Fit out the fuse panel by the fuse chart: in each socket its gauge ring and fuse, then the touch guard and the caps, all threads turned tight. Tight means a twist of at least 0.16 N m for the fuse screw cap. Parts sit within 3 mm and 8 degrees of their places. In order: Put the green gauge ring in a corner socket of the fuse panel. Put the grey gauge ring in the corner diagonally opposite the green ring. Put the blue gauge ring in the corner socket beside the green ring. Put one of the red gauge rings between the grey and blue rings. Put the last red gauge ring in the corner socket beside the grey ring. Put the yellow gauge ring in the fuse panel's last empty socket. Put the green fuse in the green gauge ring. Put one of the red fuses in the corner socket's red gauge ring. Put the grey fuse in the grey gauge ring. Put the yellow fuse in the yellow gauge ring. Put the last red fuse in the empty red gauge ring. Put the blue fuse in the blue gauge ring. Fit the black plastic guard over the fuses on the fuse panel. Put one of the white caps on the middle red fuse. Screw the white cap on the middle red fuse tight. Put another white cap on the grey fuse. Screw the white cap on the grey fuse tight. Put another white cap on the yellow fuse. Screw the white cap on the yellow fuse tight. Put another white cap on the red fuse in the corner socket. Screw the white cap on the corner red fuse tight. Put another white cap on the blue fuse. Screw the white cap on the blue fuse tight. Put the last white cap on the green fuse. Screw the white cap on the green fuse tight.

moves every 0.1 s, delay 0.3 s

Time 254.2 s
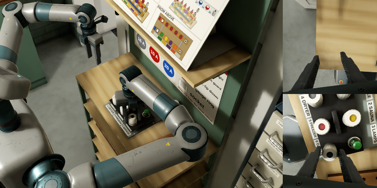C550 R486786452500600500597500522047e533718381 L439775533500600500570500429056e356720549

hold
R499499499500500500460
R499499499500500500460
R500499499500500500460
R500499499500500500490
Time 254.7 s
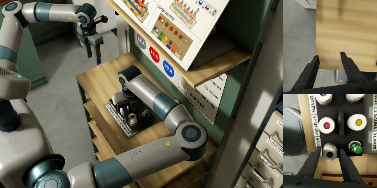C550 R486786452500600500595500532047e533717381 L439775533500600500570500429056e356720549

R500499499500502500490
R500499499500519500490
R500499499500541500500
R500500499500559500500
R500500499500567500500
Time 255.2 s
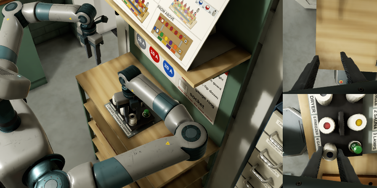C550 R485786452500600500595500531037e533717381 L439775533500600500570500429056e356720549

R500500499500570500500
R500500499500570500500e499492500
R500500499501570500500
R500500499501570500500
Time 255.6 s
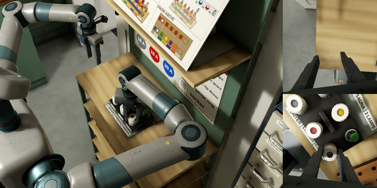C550 R485786452500600500597500474037e532717381 L439775533500600500570500429056e356720549

R500500499500571500500
R500500499500571500500
R500500499500570500500e499493500
R500500498501570500500
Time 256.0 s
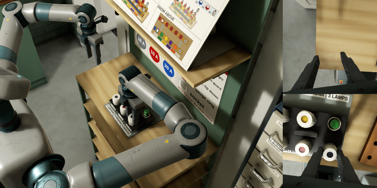C550 R485786452500600500536500407037e532714381 L439775533500600500570500429056e356720549

R500500498500570500500
R500500498500570500500
R500500498500570500500e498491501
R500500498500570500500
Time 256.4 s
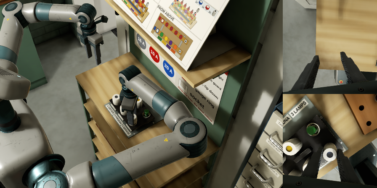C550 R485786452500600500465500406037e532712381 L439775533500600500570500429056e356720549

R500500498500570500500
R500500498500570500500
R500500498500570500500
R500500498500571500500e497490502
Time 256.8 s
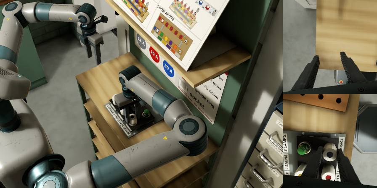C550 R485786452500600500404500473037e531708381 L439775533500600500570500429056e356720549

R500500498500571500500
R500500498500570500500
R499500498500570500500
R499500498500569500500e496489502
